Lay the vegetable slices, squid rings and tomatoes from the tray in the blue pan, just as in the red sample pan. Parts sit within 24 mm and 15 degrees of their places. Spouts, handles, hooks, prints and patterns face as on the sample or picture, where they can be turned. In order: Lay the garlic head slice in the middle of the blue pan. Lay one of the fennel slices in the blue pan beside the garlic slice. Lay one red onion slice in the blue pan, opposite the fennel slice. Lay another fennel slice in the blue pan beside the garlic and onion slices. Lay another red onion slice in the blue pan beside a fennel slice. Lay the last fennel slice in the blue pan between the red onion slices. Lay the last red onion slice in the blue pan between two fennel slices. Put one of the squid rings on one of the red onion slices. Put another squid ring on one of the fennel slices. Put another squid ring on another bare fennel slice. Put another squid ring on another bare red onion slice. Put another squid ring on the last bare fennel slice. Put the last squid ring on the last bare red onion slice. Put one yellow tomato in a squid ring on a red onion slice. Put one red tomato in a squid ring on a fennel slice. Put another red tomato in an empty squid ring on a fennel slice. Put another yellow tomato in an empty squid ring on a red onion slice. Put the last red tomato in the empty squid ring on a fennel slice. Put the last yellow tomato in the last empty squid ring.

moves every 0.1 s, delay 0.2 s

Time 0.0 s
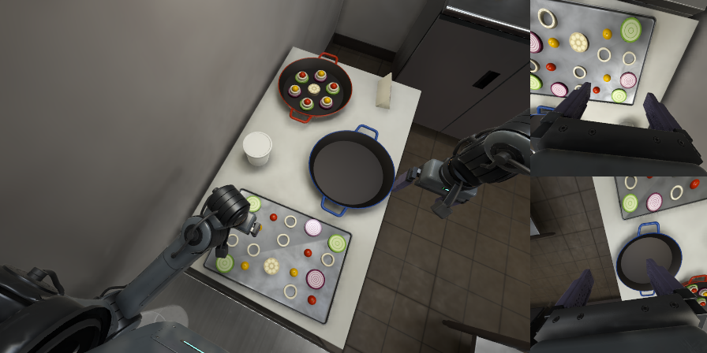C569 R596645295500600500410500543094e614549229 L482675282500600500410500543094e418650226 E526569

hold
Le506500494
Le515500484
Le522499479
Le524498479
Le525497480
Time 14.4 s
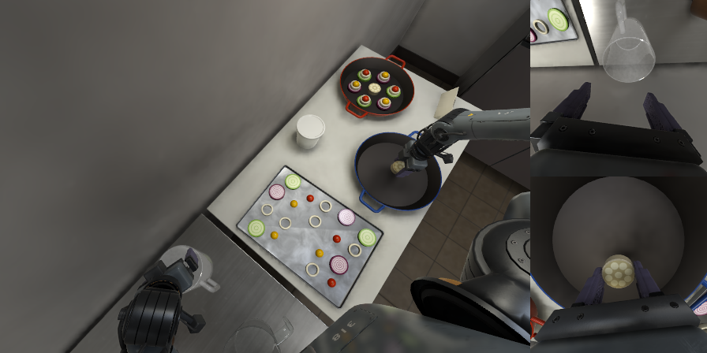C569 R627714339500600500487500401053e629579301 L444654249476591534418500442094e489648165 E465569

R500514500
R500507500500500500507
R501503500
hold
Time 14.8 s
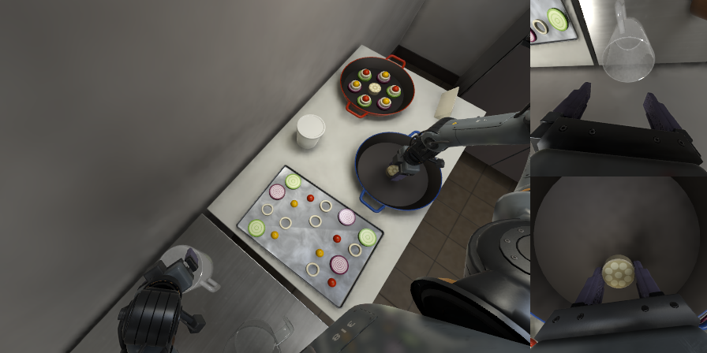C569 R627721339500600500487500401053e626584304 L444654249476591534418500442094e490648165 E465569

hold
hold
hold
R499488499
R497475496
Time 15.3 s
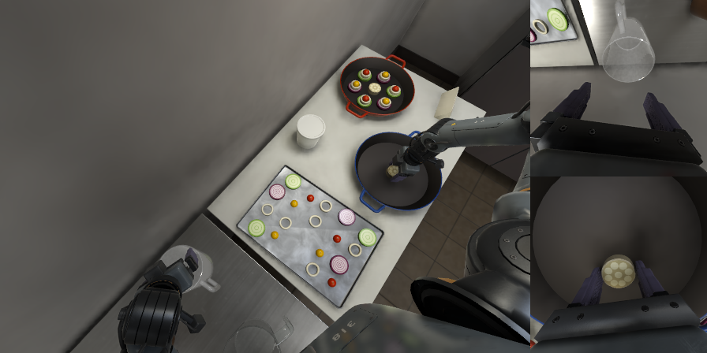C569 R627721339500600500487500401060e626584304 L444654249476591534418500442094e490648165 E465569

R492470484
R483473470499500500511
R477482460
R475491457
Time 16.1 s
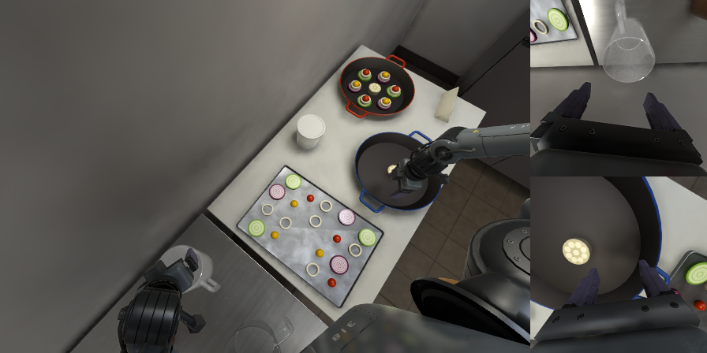C569 R613707314500600500487500401071e637570292 L444654249476591534418500442094e490648165 E465569

R474500455
R474500455
R475503455
R476506457
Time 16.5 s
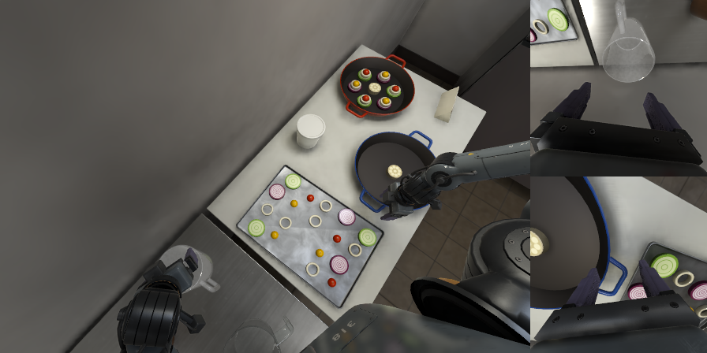C569 R601707294500600500487500401071e638570292 L444653249476591534418500442094e490648165 E465569

R480512466
R487515476
R493510488
hold
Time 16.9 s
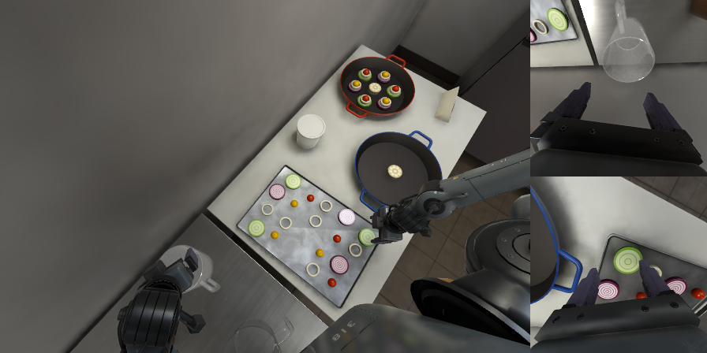C569 R592711277500600500487500401071e633579297 L444653249476591534418500442094e490648165 E465569

hold
hold
R501511500
R502520500
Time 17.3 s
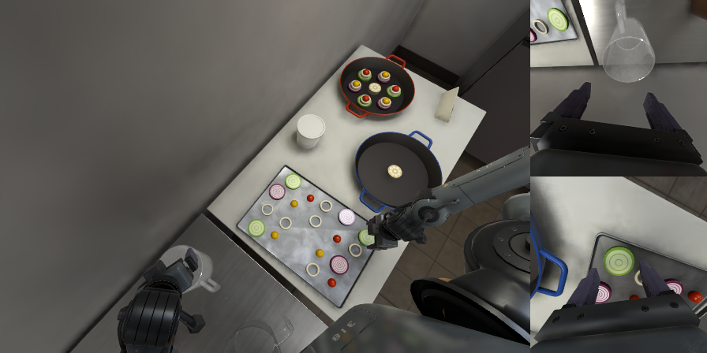C569 R591712275500600500487500401071e632580298 L444653249476591534418500442094e490648165 E465569

R500520499
R500516499500500500497e493515502
R500511500
R501506500
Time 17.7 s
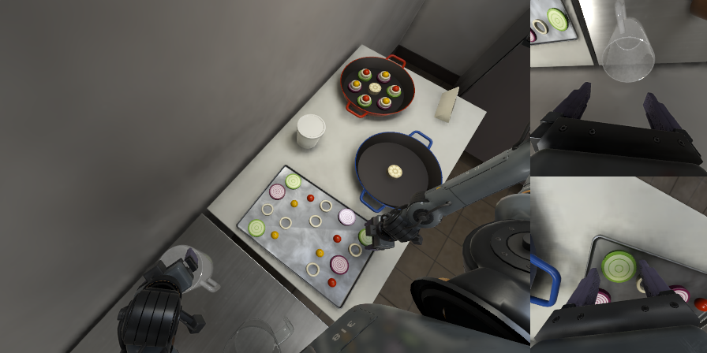C569 R591720275500600500487500401071e628586300 L444653249476591534418500442094e490648165 E465569

R500502501
R500501500500500500497
hold
R500500500500500500497
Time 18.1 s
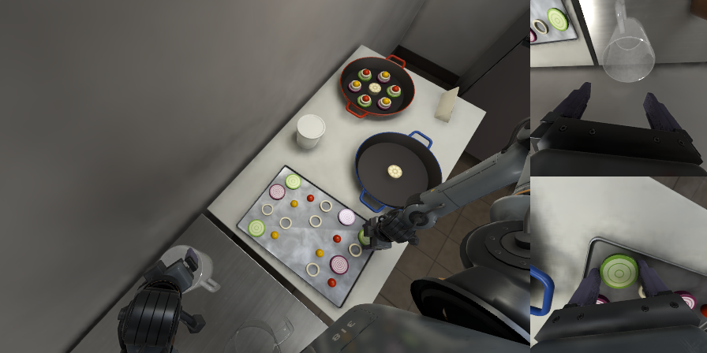C569 R591722275500600500487500401065e627588300 L444654249476591534418500442094e490648165 E465569

hold
R500499500500500500497
hold
R500500500500500500497
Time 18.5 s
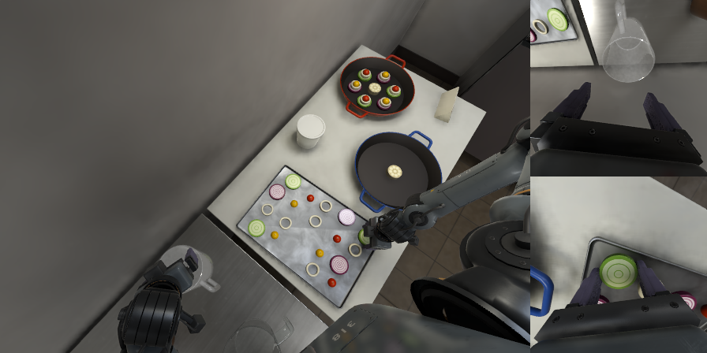C569 R591722275500600500487500401062e627588300 L444654249476591534418500442094e490648165 E465569

hold
R501498500500500500497
R501488500
R503477503500500499497
R512470512
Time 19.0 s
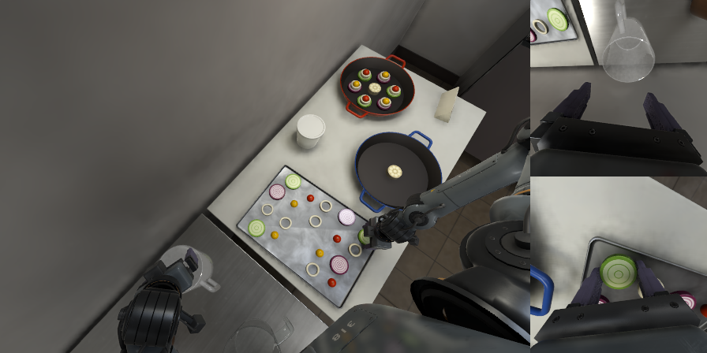C569 R592721275500600500487500401061e629586300 L444654249476591534418500442094e490648165 E465569

R521470523500501500500
R529478530
R533488533500501500500
R535495535500502500500
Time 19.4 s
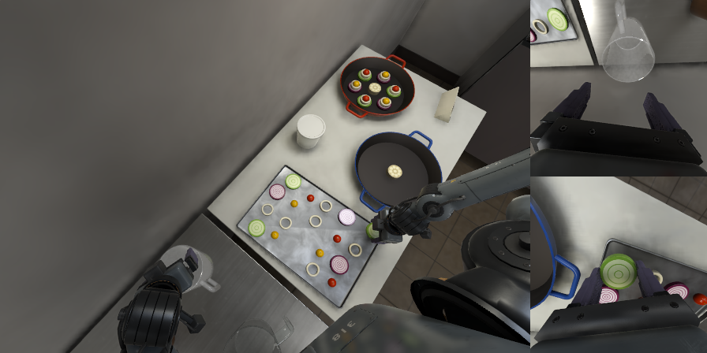C569 R598709282500600500486500401060e637572293 L444654249476591534418500442094e490648165 E465569

R535499536
R535501536500501500500
R535500536
R535500536501501500500
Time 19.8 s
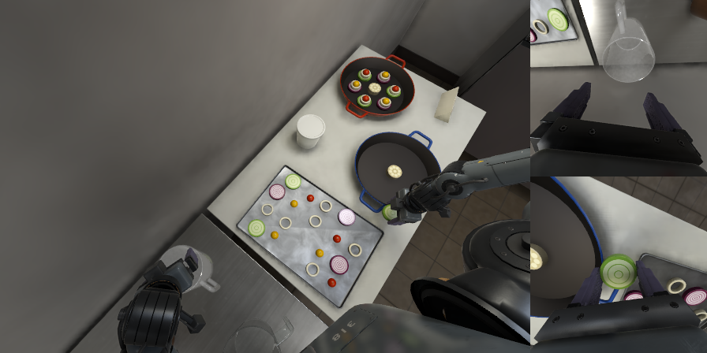C569 R614707298500600500485500401060e639566289 L444654249476591534418500442094e490648165 E465569

R535500536
R535500536500501500500
R535500536
R535501536500502500500
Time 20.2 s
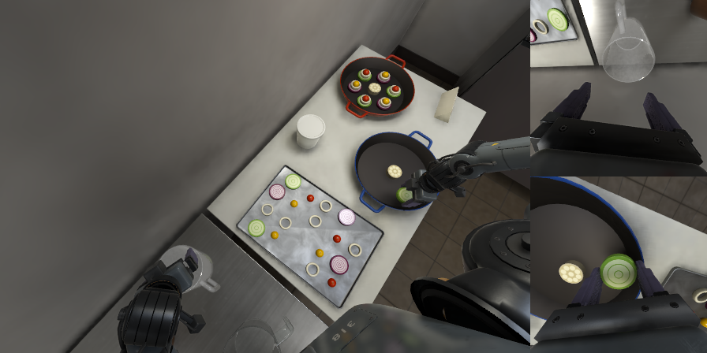C569 R629707314500600500483500401060e639567290 L444654249476591534418500442094e490648165 E465569

R534501535
R529504529500501499500
R522506521500501499500
R511504511
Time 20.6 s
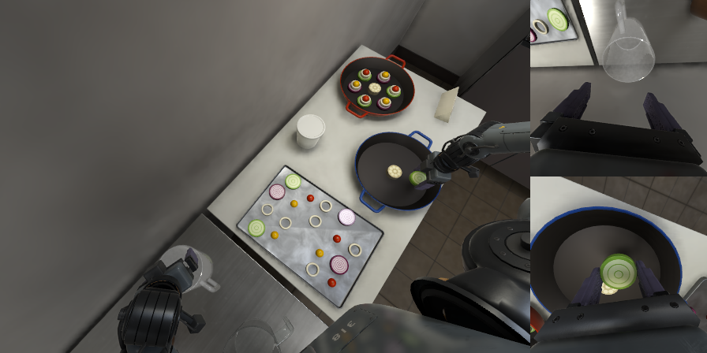C569 R644708330500600500481500402060e636572294 L444654249476591534418500442094e490648165 E465569

hold
R500500500
hold
R500502500
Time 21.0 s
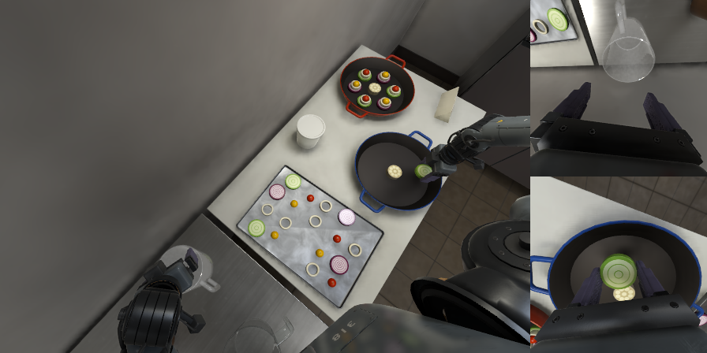C569 R649709334500600500480500402060e634574296 L444654249476591534418500442094e490648165 E465569

R501514500
R502526500
R501527500
R500522500e488520509
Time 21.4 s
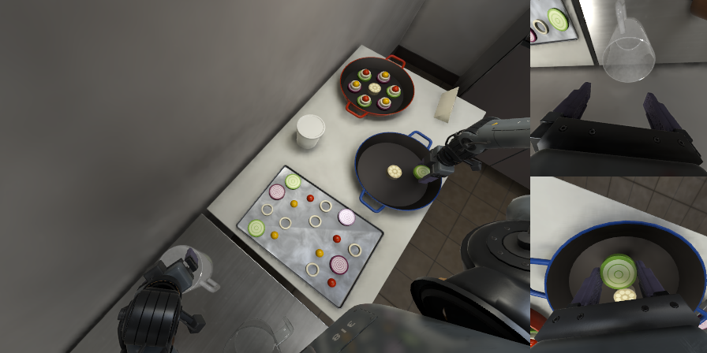C569 R649715334500600500480500402060e632580298 L444654249476591534418500442094e490648165 E465569

R501514500e491512506
R500507501501500500510
hold
hold
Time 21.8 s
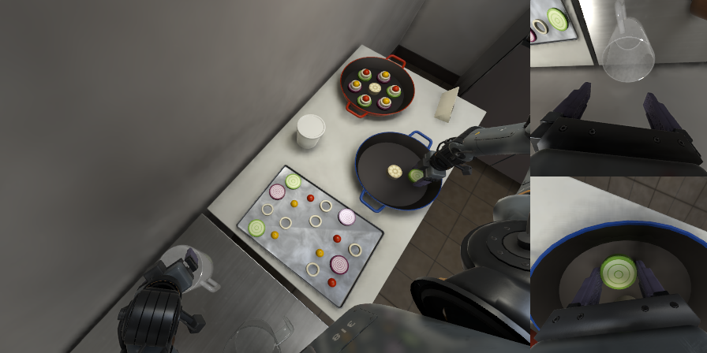C569 R649722334500600500480500402060e628586300 L444653249476591534418500442094e490648165 E465569

hold
hold
hold
hold
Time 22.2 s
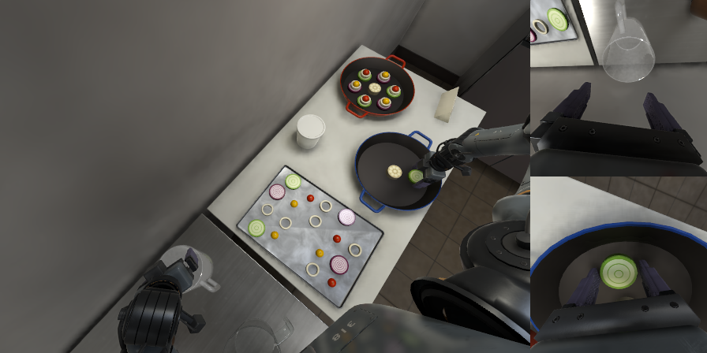C569 R649722334500600500480500402070e628586300 L444654249476591534418500442094e490648165 E465569

hold
R499488500
R497476497
R488470488500499500500
R475472476499498500500
R467481469500498500500
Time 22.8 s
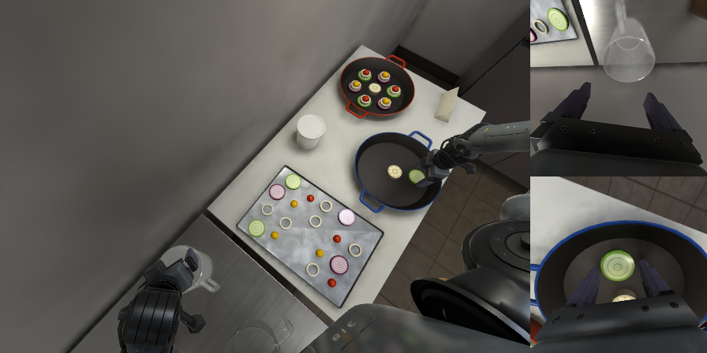C569 R647713331500600500481500402070e633577297 L444654249476591534418500442094e490648165 E465569

R464490466500497501500
R462497464499497501500
R462500464500498500500
R461501464500498500500
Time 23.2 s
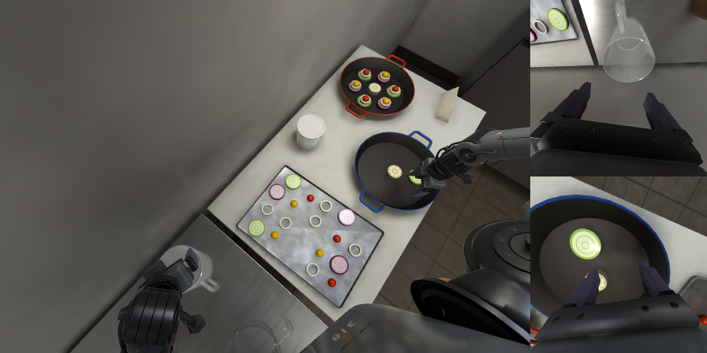C569 R631708317500600500485500401070e639567290 L444654249476591534418500442094e490648165 E465569

R463500463499498500500
R463500465500497501500
R462500465500497501500
R462500464499498500500
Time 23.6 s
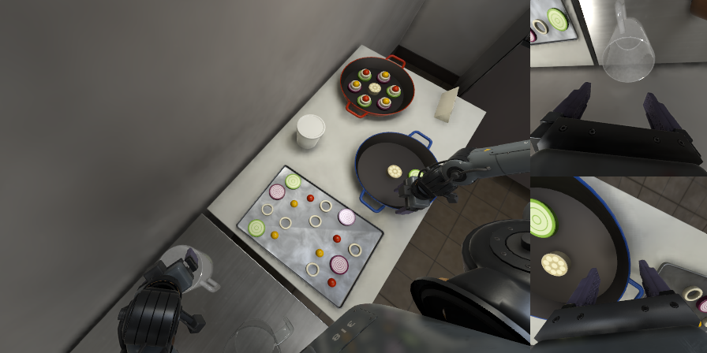C569 R615708301500600500489500401070e639567290 L444654249476591534418500442094e490648165 E465569

R462500464500498500500
R462501464500497500500
R462501463500497500500
R463500464500498500500
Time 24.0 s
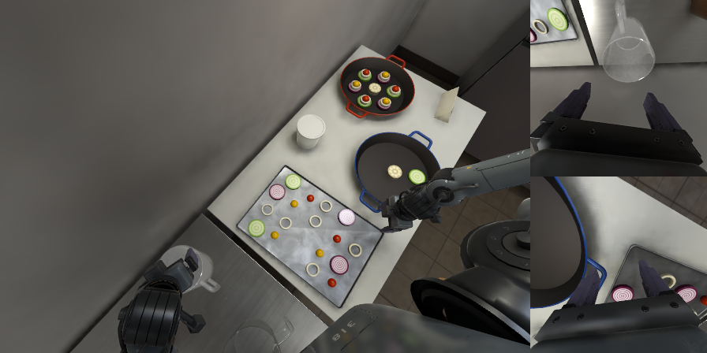C569 R598708285500600500492500400070e636572293 L444654249476591534418500442094e490648165 E465569

R463500464500498500500
R462500465500497500500e480529517
R462501465e475533518
R462503465500498500500e471538517
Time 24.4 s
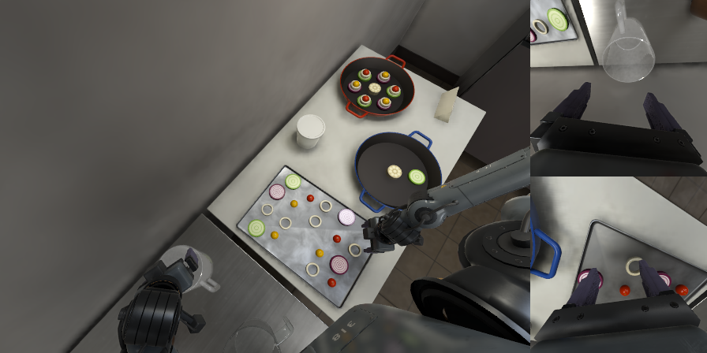C569 R581708268500600500496500400070e630584299 L444654249476591534418500442094e489648165 E465569

R464506464499497500500e469541513
R471511473499497500500e470537508
R481515482500498500500e475529505
R491511490
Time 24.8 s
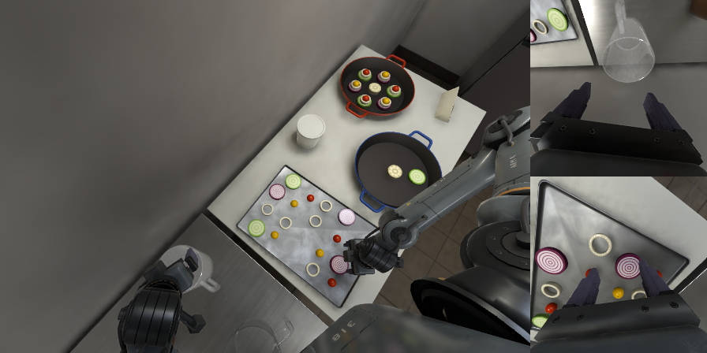C569 R566710254500600500500500400070e616600305 L444653249476591534418500442094e490648165 E465569

hold
hold
hold
R500509501
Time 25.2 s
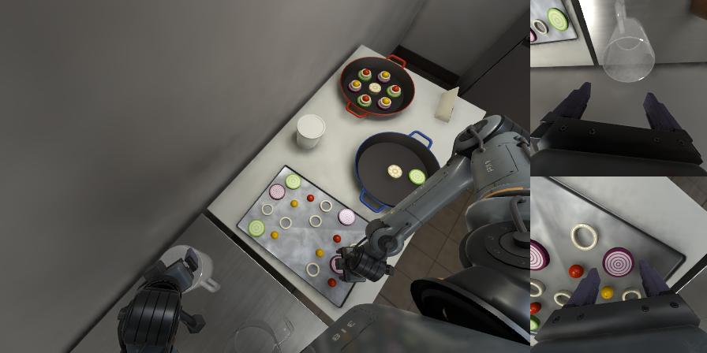C569 R564713252500600500501500400070e613605305 L444653249476591534418500442094e490648165 E465569

R500518501
R500518500
R500514500500499501497
R500510501
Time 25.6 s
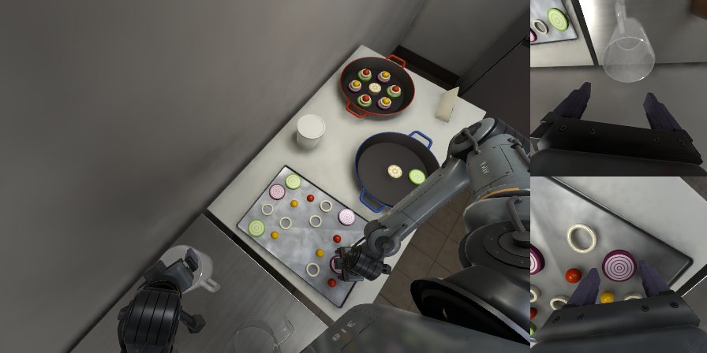C569 R564719252500600500501500400070e611608305 L444653249476591534418500442094e490648165 E465569

R500506501500500500500
hold
R500501500500500500497
hold
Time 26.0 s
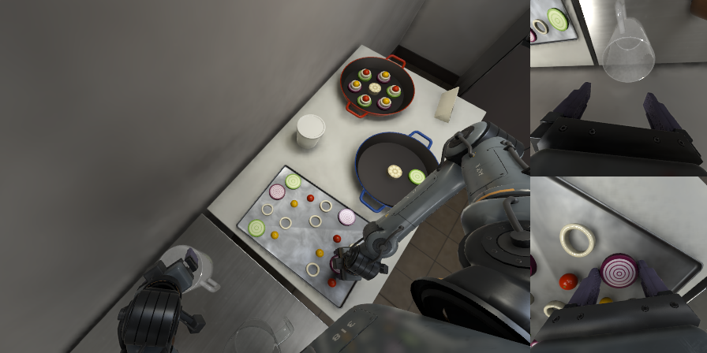C569 R564722252500600500501500400067e610609304 L444653249476591534418500442094e490648165 E465569

R500500499500500500497
hold
R500500500500500500497
R500500501500500500497
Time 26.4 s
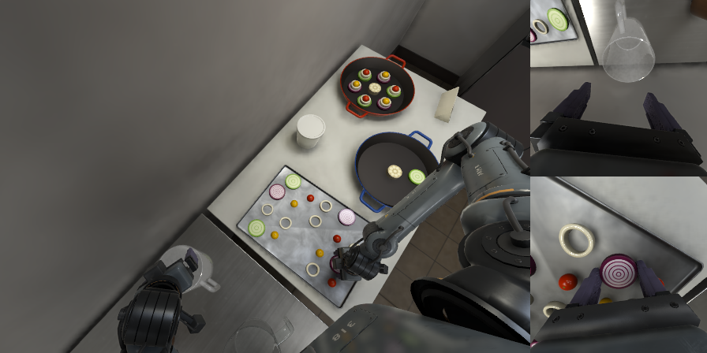C569 R564722252500600500501500400062e610609304 L444653249476591534418500442094e490648165 E465569

hold
R500500500500500500497
R500498500
R501488501500500500497
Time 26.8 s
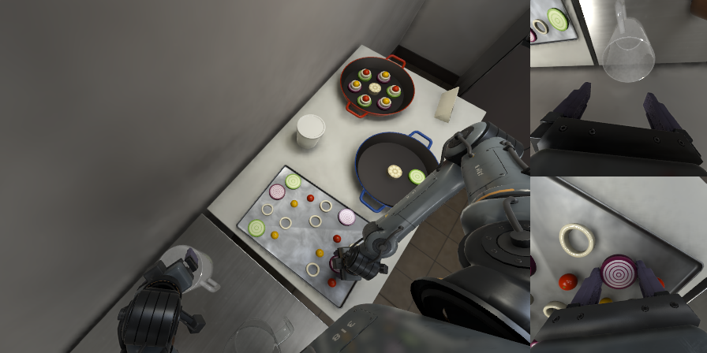C569 R564722252500600500501500400061e610609304 L444653249476591534418500442094e490648165 E465569

R502476504
R508469517
R514469531500499500497
R520478541
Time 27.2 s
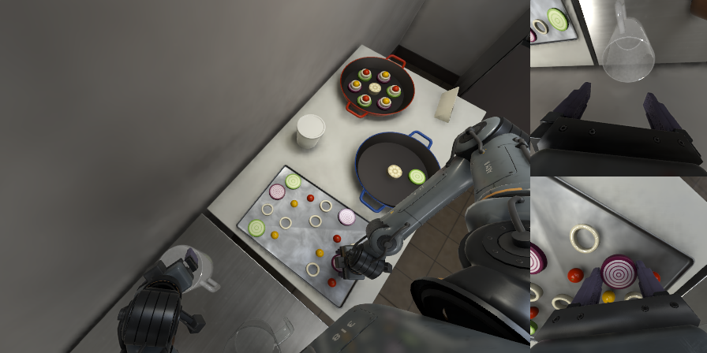C569 R565713255500600500501500400060e615602305 L444653249476591534418500442094e490648165 E465569

R522489546
R523496548500499500500
R523499549
R523500549500499500500
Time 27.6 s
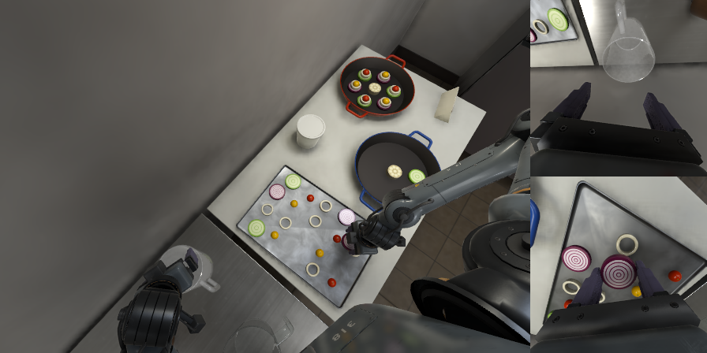C569 R574707275500600500503500400060e627585302 L444653249476591534418500442094e490648165 E465569

R523501549
R523501550500499499500
R522500550
R522499549500499500500
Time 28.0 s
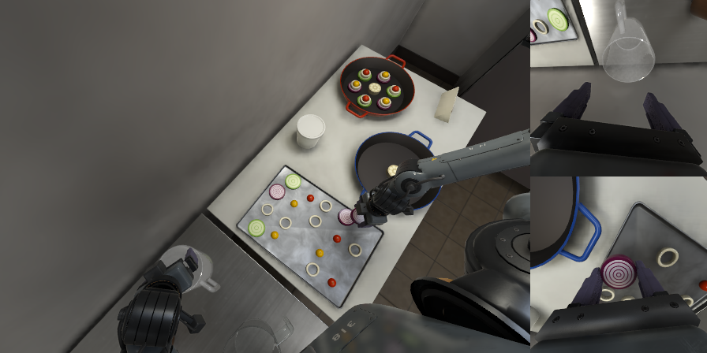C569 R585707297500600500504500400060e632577299 L444653249476591534418500442094e490648165 E465569

R523500549
R524500549501499500500
R522500549501499500500
R523501549500499500500
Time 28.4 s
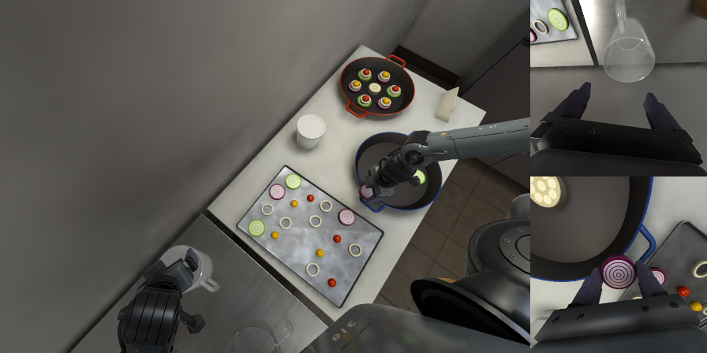C569 R595707319500600500506500400060e632575299 L444653249476591534418500442094e490648165 E465569

R522502548500499500500
R519503540
R513505530501499499500e488505512
R507504516e492503508
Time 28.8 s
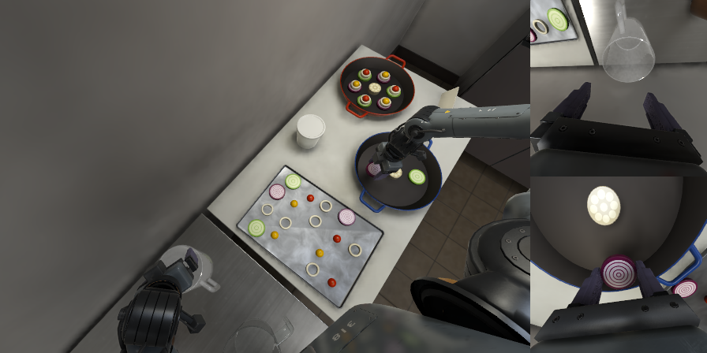C569 R604708339500600500507500400060e629578302 L444653249476591534418500442094e490648165 E465569

hold
R502501498
R500500500500500500500
hold
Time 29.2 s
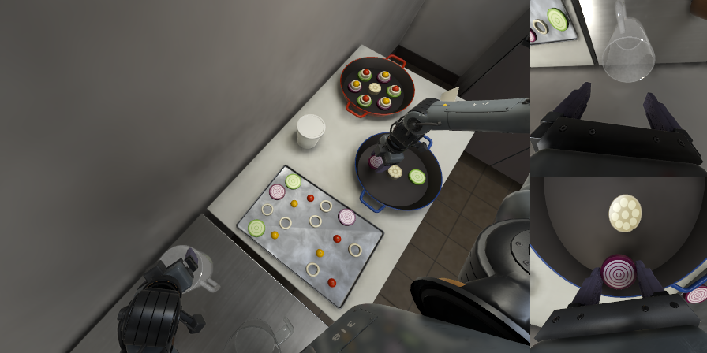C569 R606709343500600500508500400060e627578304 L444653249476591534418500442094e490648165 E465569

R499502500
R500514500
R501526500
R501528500
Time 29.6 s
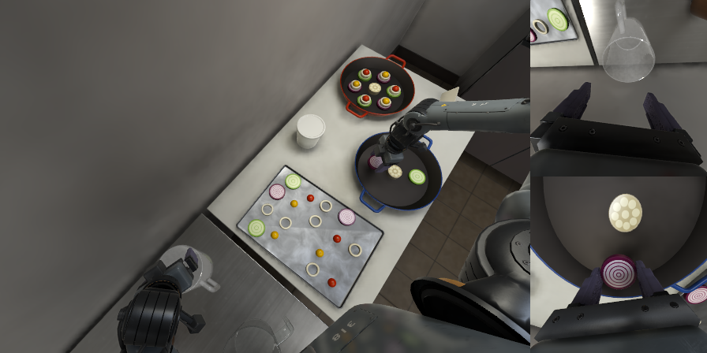C569 R606711344500600500508500400060e625580305 L444653249476591534418500442094e490648165 E465569

R500522500
R500514500
R501507500500500500510
hold
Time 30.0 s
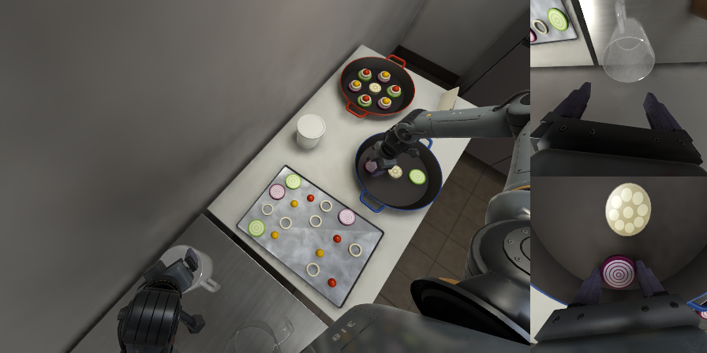C569 R606721344500600500508500400060e620586308 L444653249476591534418500442094e490648165 E465569

R500500500
R500500500
hold
hold
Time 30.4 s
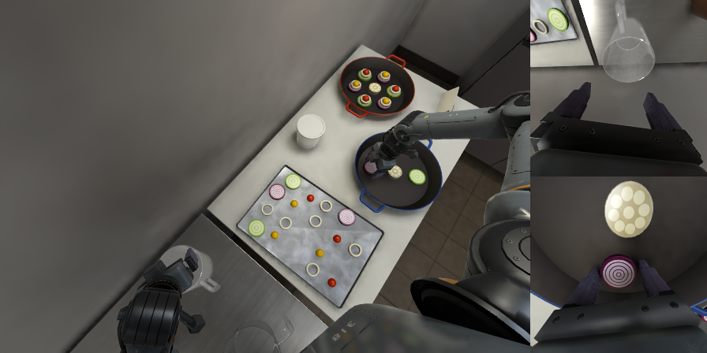C569 R606722344500600500508500400070e620587308 L444653249476591534418500442094e490648165 E465569

R499488499
R496476498500499500500
R484470492500497500500
R469472485500496501500
R460481480500495500500
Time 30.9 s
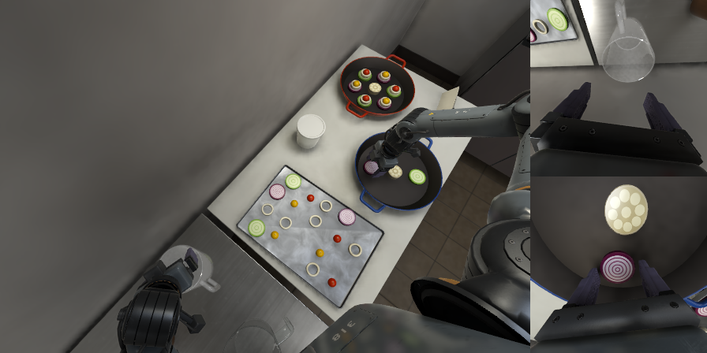C569 R605715343500600500509500400070e625581305 L444653249476591534418500442094e490648165 E465569

R456490477499495500500
R453496476499495500500
R454499476500495500500
R454501475500494500500e484508512
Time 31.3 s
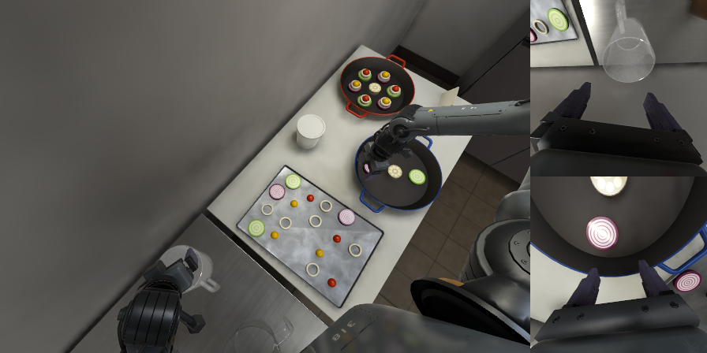C569 R587707334500600500516500401070e624580306 L444653249476591534418500442094e490648165 E465569

R454501476500494500500e480510514
R454500477500495500500e478512514
R455500476499495500500e476514514
R454500475499495500500e473515514
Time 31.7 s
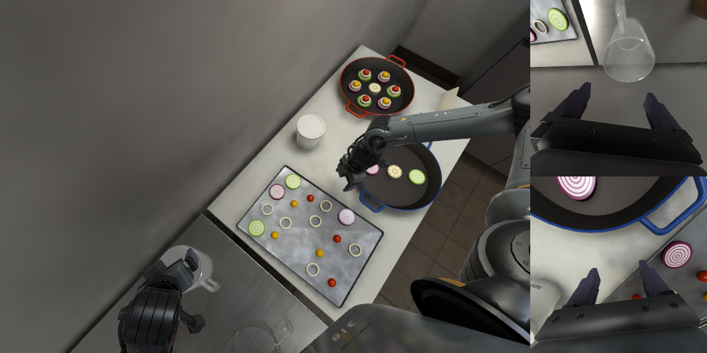C569 R566708323500600500525500403070e616585311 L444654249476591534418500442094e489648165 E465569

R454500476500495500500e469515514
R454500476500495500500e465515514
R454500476500495500500
R453500476500494500500
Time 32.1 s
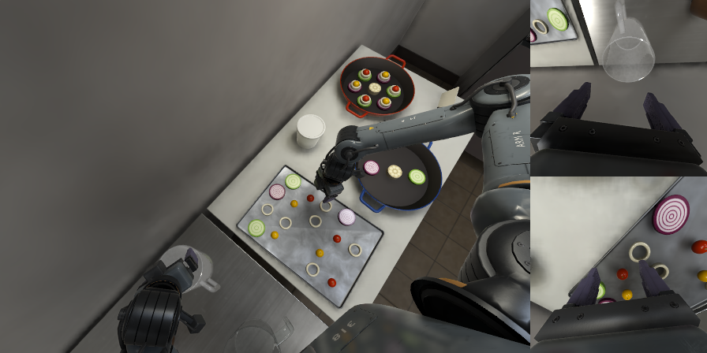C569 R546707312500600500532500405070e602592318 L444653249476591534418500442094e490648165 E465569

R454500476500494500500
R454500476500495500500
R454500476500495500500e453514504
R455500476500495500500e451512501
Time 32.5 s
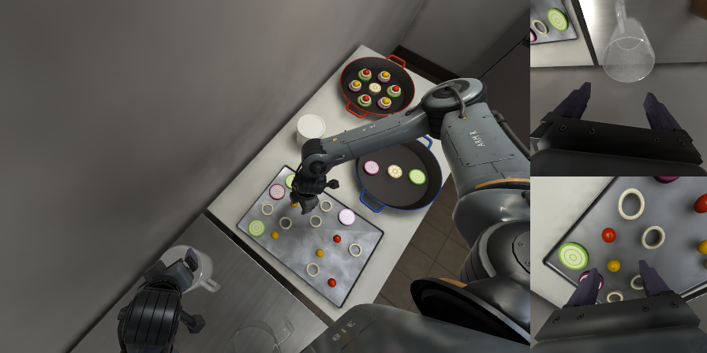C569 R526707301500600500540500408070e583600321 L444653249476591534418500442094e490648165 E465569

R455500477500495500500e451512497
R454502476500495500500e451513493
R456506477500495500500e453513490
R465511482500494500500e463512489
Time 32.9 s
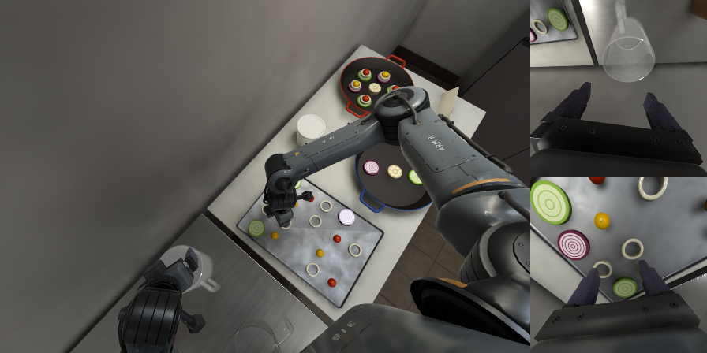C569 R505707291500600500547500412070e561605320 L444653249476591534418500442094e489648165 E465569

R477515488500495500500e475510490
R489511494500497500500
hold
hold
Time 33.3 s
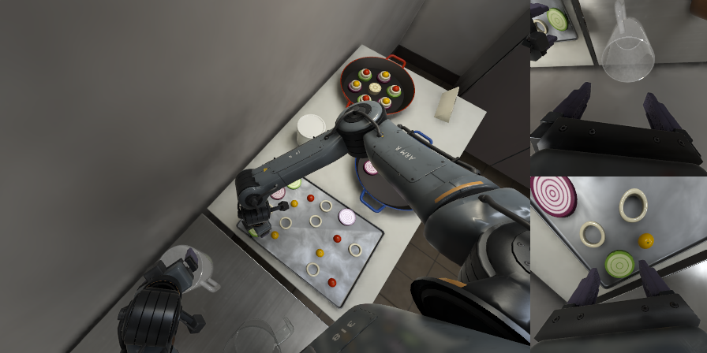C569 R492712283500600500554500416070e549610315 L444653249476591534418500442094e490648165 E465569

hold
R501509499
R501518499
R500519499
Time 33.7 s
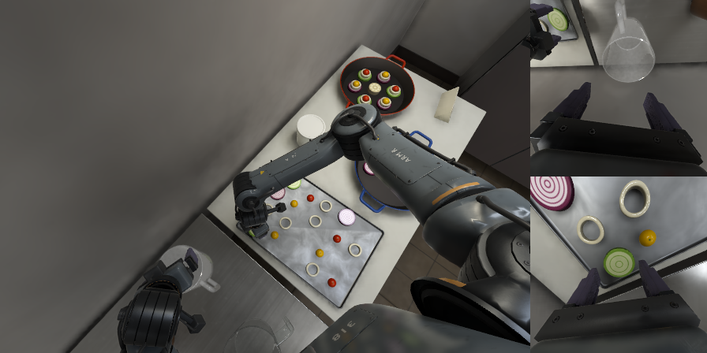C569 R491713283500600500554500416070e549610315 L444653249476591534418500442094e490648165 E465569

R500515500500500501497
R500510500
R500506501
R500503500500500500497
